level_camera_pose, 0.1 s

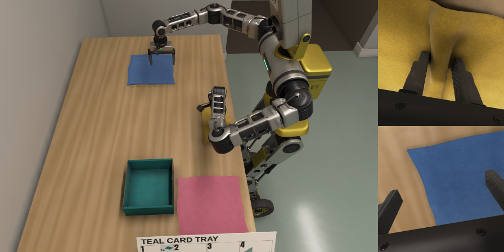R -145 996 1214, 0 100 0, -100 0 -4, 110. L 130 1110 886, -1 100 0, -4 0 100, 31. Base. Camera 1128, 0 79 61, 100 0 0
R464749553500600500400500496110 L532778471499600500496500600031 B500500500

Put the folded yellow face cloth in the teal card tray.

R464749554 L532778471500600500496500600026
